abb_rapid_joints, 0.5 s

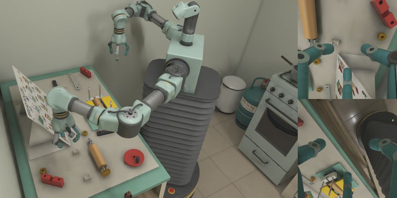R joints 102 37 -88 118 -117 116 62, 424 -147 1042, 2 -1 -100, -94 34 -2, 84, tips 0 -50 147, 43 25 147, -43 25 147. L joints 91 74 -85 85 -130 119 48, 448 539 986, -1 -1 -100, 21 98 -1, 54, tips 0 35 147, 30 -17 147, -30 -17 147. Torso joints 366. Base. Camera 30 1206 1847, 10 -77 -63, -98 -20 9
T_ROB_R: MoveAbsJ [101.6,37.4,-87.6,117.5,-117.3,116.0,61.8], vmax, fine, tool0;
T_ROB_R: g_MoveTo 83.8;
T_ROB_R: Set_thumb [0.0,-50.1,146.6];
T_ROB_R: Set_index [43.0,25.4,146.7];
T_ROB_R: Set_middle [-42.8,25.3,146.7];
T_ROB_L: MoveAbsJ [90.9,74.2,-84.6,84.6,-130.2,119.0,48.2], vmax, fine, tool0;
T_ROB_L: g_MoveTo 54.0;
T_ROB_L: Set_thumb [0.0,35.1,146.6];
T_ROB_L: Set_index [30.2,-17.5,146.7];
T_ROB_L: Set_middle [-30.4,-17.4,146.9];
Set_torso [366.0];
Set_base [0.0,0.0,0.0];

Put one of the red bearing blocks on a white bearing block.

T_ROB_R: MoveAbsJ [101.6,37.5,-87.6,117.5,-117.3,116.0,61.8], vmax, fine, tool0;
T_ROB_R: g_MoveTo 84.1;
T_ROB_R: Set_thumb [0.0,-49.8,146.6];
T_ROB_R: Set_index [43.0,26.4,146.8];
T_ROB_R: Set_middle [-42.5,25.5,146.8];
T_ROB_L: MoveAbsJ [83.4,67.2,-83.9,50.4,-126.2,107.5,37.8], vmax, fine, tool0;
T_ROB_L: g_MoveTo 54.2;
T_ROB_L: Set_thumb [0.0,35.3,147.2];
T_ROB_L: Set_index [30.4,-17.1,147.1];
T_ROB_L: Set_middle [-30.8,-17.5,147.0];
